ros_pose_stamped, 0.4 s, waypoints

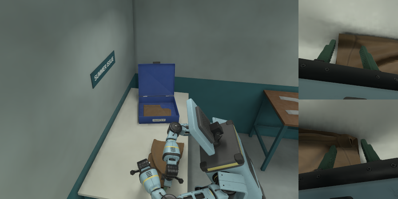R 417 119 39, 16 -14 -98, -1 99 -14, 60. L 553 119 40, -7 -14 -99, 0 -99 14, 60. Base. Camera 394 940 1292, 14 -82 -55, -98 -17 1
right_pose: {position: {x: 0.4173, y: 0.1189, z: 0.0389}, orientation: {x: -0.009, y: 0.994, z: -0.072, w: 0.081}}
right_gripper: {position: 0.0603}
left_pose: {position: {x: 0.5534, y: 0.1191, z: 0.0396}, orientation: {x: 0.997, y: -0.002, z: -0.032, w: 0.068}}
left_gripper: {position: 0.0603}
base: {forward: 0.0000, left: 0.0000, turn_left: 0.000}

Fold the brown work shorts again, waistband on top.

right_pose: {position: {x: 0.4198, y: 0.1184, z: 0.0149}, orientation: {x: -0.010, y: 0.994, z: -0.071, w: 0.081}}
left_pose: {position: {x: 0.5523, y: 0.1166, z: 0.0139}, orientation: {x: 0.997, y: -0.002, z: -0.032, w: 0.068}}
base: {forward: 0.0001, left: 0.0000, turn_left: 0.000}
